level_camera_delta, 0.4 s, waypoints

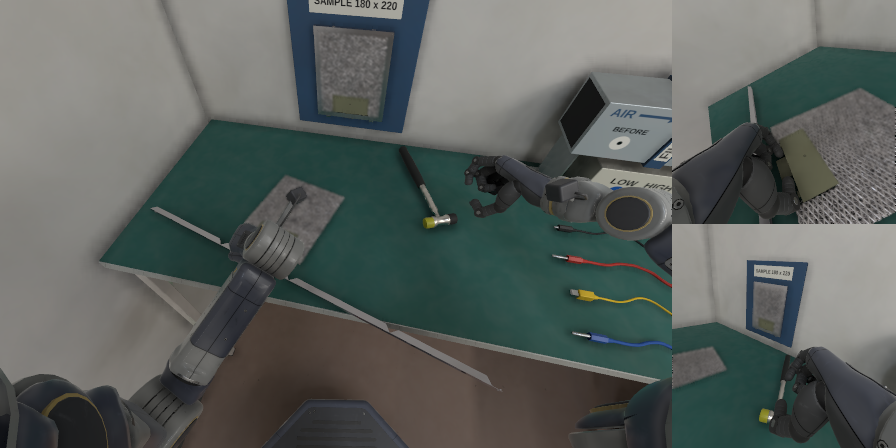R 248 421 388, -54 81 21, -6 -29 95, 17, tips 17 25 106, 17 69 108, 6 43 74, -10 40 67, -22 39 60. L -152 561 358, 16 94 29, 89 -1 -46, 19, tips 17 -23 107, 17 -69 108, 6 -45 62, -10 -43 56, -22 -42 51. Base. Head 1 53. Camera 561, 0 80 60, 100 0 0

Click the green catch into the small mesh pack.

R500500500500500500499t500500500i500500500m500500500r500501500l500500500 L514491527500500500506t500504499i499494500m500502509r500502507l501502506 B500500500 E501500
